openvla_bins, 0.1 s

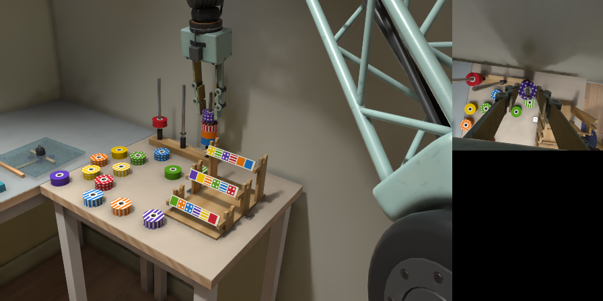R -49 -127 1162, 2 84 54, 83 29 -47, 49. Base. Camera 596, 7 -89 -44

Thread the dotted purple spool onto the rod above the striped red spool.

128 130 129 128 128 128 66 128 128 128
